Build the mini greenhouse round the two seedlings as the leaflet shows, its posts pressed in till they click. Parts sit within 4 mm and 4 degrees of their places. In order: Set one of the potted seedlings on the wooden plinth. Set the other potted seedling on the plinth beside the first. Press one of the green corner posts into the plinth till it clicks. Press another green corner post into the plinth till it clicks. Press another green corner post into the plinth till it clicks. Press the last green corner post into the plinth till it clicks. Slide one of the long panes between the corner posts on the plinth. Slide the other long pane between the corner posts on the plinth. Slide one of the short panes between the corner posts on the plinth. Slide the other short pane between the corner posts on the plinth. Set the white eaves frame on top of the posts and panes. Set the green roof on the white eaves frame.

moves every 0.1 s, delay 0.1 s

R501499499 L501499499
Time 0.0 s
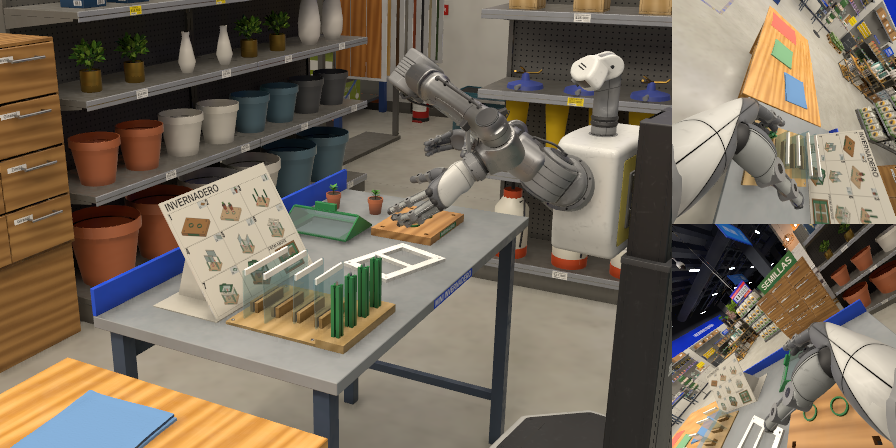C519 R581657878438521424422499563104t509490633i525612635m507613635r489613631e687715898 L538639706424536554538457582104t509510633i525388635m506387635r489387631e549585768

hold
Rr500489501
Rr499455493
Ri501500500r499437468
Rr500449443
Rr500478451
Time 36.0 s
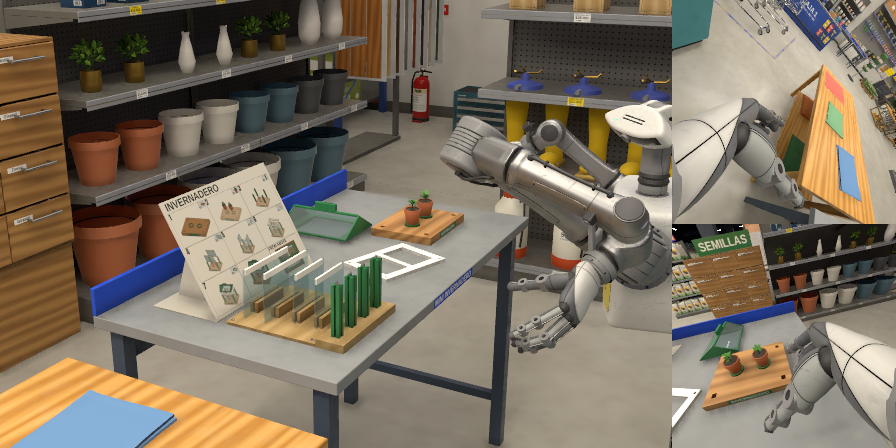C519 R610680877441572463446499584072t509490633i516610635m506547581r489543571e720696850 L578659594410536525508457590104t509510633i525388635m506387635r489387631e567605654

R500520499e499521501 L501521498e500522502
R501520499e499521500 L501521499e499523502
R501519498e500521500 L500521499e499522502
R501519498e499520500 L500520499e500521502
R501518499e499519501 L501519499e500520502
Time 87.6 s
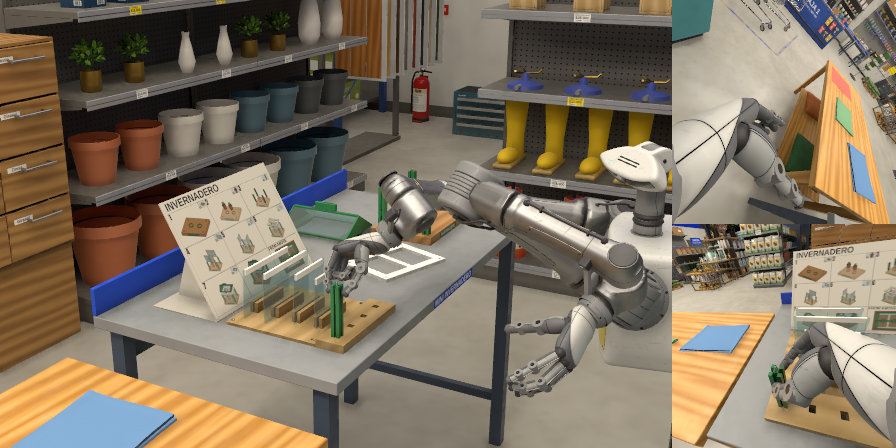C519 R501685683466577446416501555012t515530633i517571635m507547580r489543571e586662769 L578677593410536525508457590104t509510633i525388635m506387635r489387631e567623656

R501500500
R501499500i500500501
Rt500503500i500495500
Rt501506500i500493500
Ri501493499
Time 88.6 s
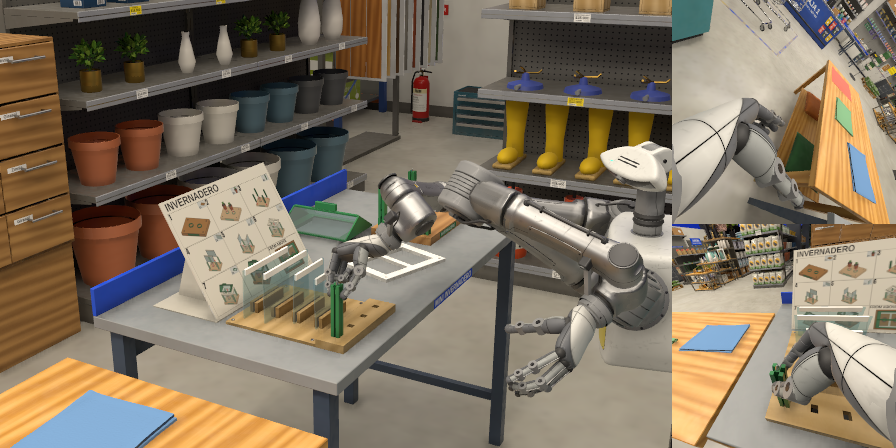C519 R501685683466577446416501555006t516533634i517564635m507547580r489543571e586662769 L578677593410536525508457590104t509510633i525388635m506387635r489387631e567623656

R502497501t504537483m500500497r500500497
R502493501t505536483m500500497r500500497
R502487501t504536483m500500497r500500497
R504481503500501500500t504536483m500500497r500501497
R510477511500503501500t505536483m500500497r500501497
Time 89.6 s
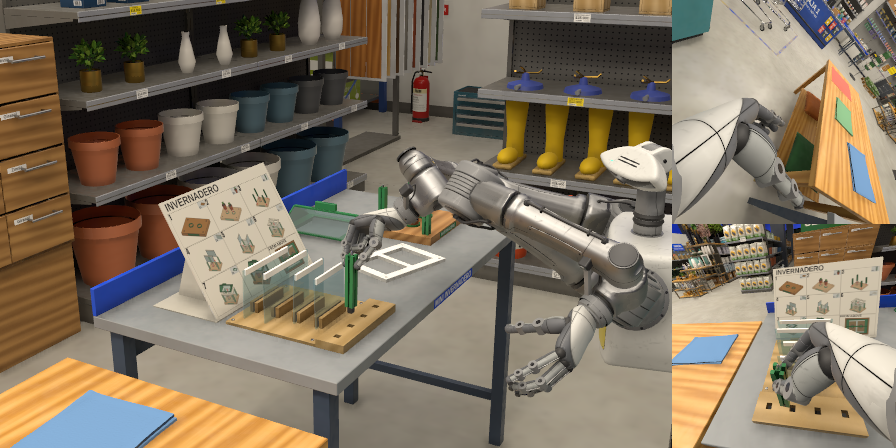C519 R511672694459576450423501564004t516535633i518564635m507548569r489545561e589653780 L578677593410536525508457590104t509510633i525388635m506387635r489387631e567623656

R535492544501511499500t505536483r500501499
R535493544501511499500t505536483
R534495545501511499500t505536483
R533495546501511499500t505536483
R532496546501511499500t505536483e520483531
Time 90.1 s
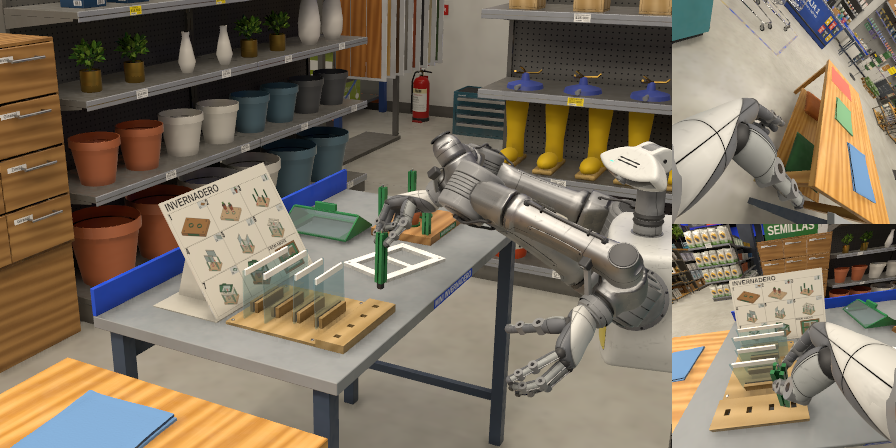C519 R529668718449576459438500578005t516535633i518564635m507549568r489546560e595648799 L578677593410536525508457590104t509510633i525388635m506387635r489387631e567623656

R531496546500511499500t505536483e528471531
R531496547500512499500t505536483e534465530
R531497548501512499500t505536483e533474529
R529497548501511499500t505536483e534478528
R527498549501511499500t505536483e535482527
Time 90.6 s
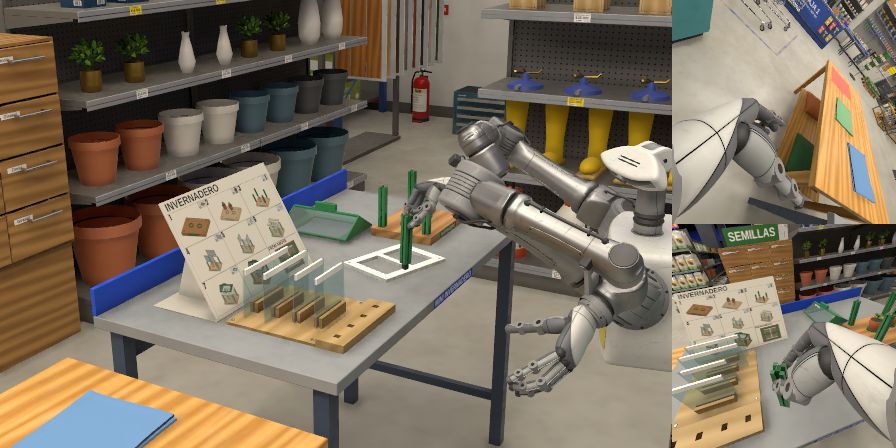C519 R545666743442576471455500589005t516535633i518564635m507549568r489546560e611634816 L578677593410536525508457590104t509510633i525388635m506387635r489387631e567623655

R527498549501511499500t505536483e537483526
R527499549500512499500t505536483e536489526
R526498550500512499500t505536483e534497527
R525499550501511499500t505536483e537497525
R523499550501511499500t505536483e540494522
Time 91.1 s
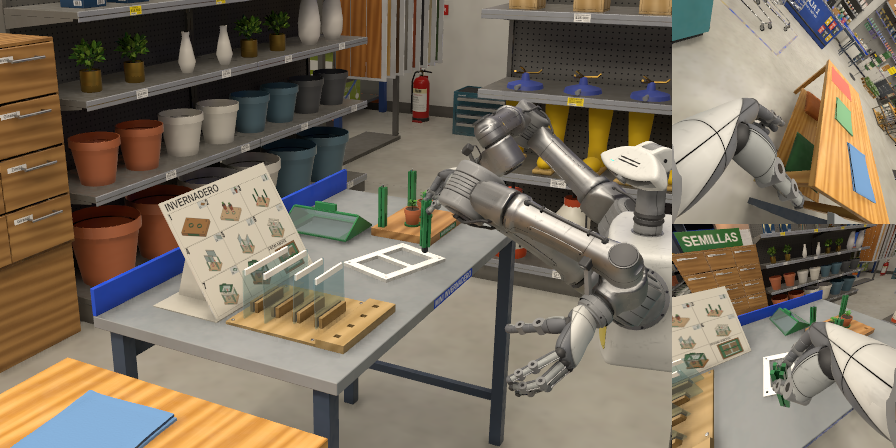C519 R559666770437576483474500597005t516535633i518564635m507549568r489546560e631628831 L578677593410536525508457590104t509510633i525388635m506387635r489387631e567623655

R523499550500512499500t505536483e538499522
R522499551500512500500t505536483e536506522
R520500551501511500500t505536483
R519500551501511499500t506536483
R519500551501512499500t506536483
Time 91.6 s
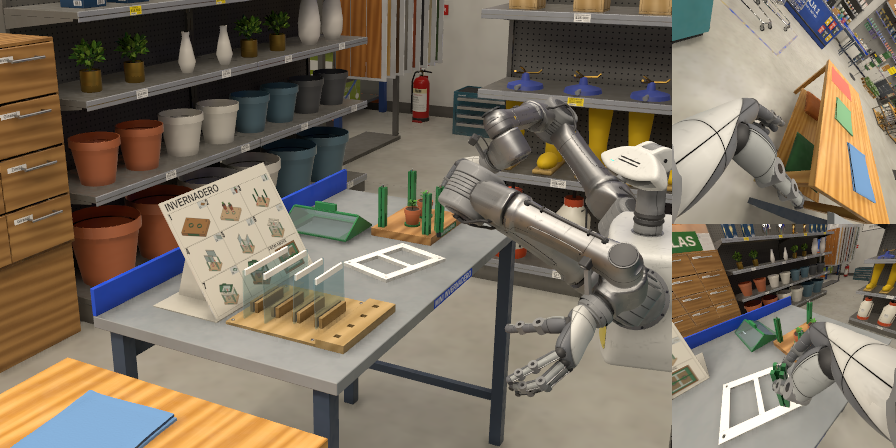C519 R570666797435576497494500600005t516535633i518563635m507549568r489546560e652629843 L578677593410536525508457590104t509510633i525388635m506387635r489387631e567623656

R518501551501512500500t506536483
R517501551501511500500t506536483
R516501551500511500500t506536483
R515501551500511500500t506536483
R513502551501511500500t506536483e527509506
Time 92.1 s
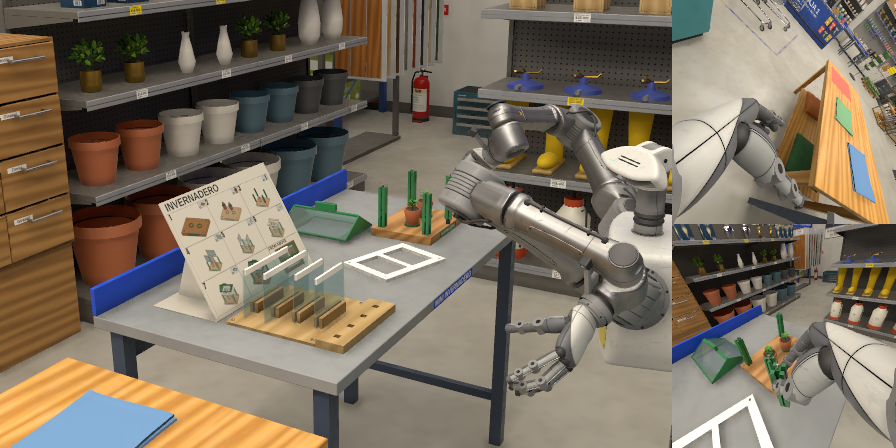C519 R580667826436577510515500599005t516535633i518564635m507549568r489546560e672636851 L578677594410536525508457590104t509510633i525388635m506387635r489387631e567623656

R513502552501512500500t506536483e524507504
R512502552501512501500t506536483
R511503551501511501500t506536483
R510505552501511500500t506536483
R509506552501511500500t506536483i507465482
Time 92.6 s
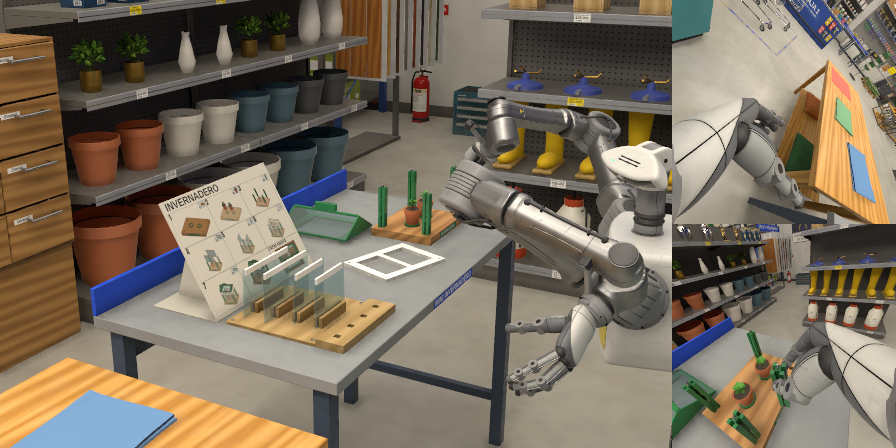C519 R587668855440576523535499594005t516535633i518564635m507549568r489546560e685641854 L578677594410536525508457590104t509510633i525388635m506387635r489387631e567623656

R508508549501511501500t506536483
R507511546501511501500t506536483
R505514537501509500500t506536483
R503514525501506500500t506536483
R501510513501504501500t506536483
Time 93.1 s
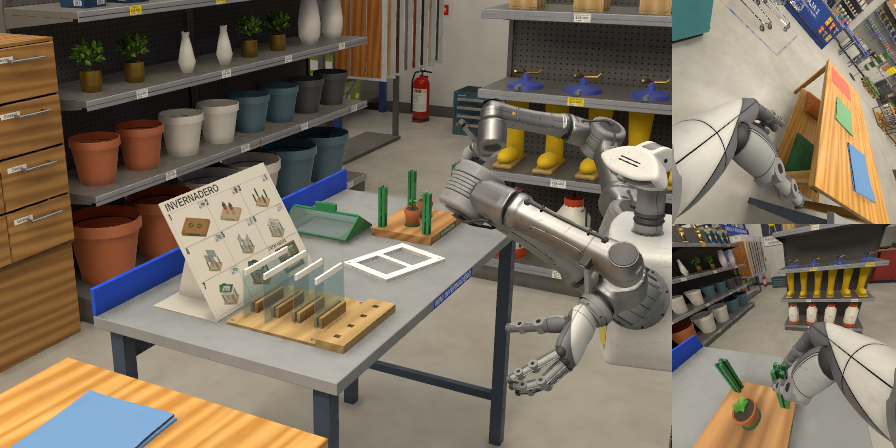C519 R591675882446576535552499585005t516535633i517564635m507549567r489546560e689645855 L578677594410536525508457590104t509510633i525388635m506387635r489387631e567623656

R501505506t506536483
R500501501t506536483
R500500499500500500500t506536483
Rt506536483
Rt506536483
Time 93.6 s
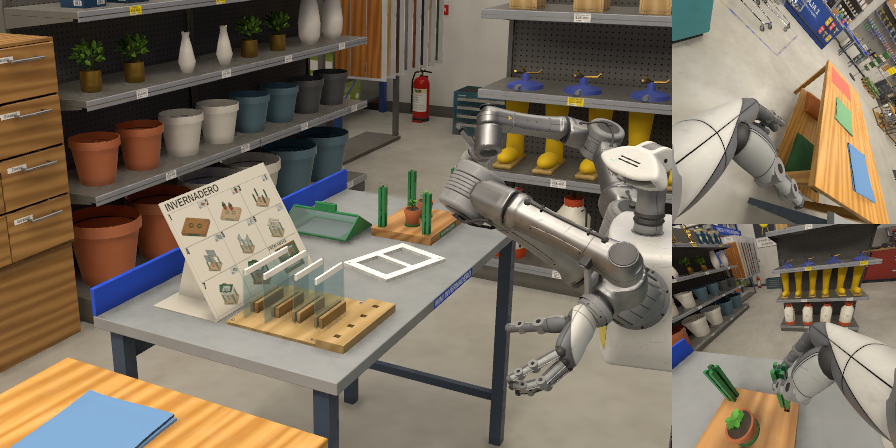C519 R591678886446576537556499583005t516535633i517564635m507549567r489546560e689646855 L578677594410536525508457590104t509510633i525388635m506387635r489387631e567623656

R501498499t506536483
Rt506536483
Rt506536483
Rt506535483i508464481
R500499498t506535483
R500499497t506536483
Rt506535484
Rt506535484
Rt506535483
Rt506535483
Rt506535484
R500500499t506535484
R500501499t506535484
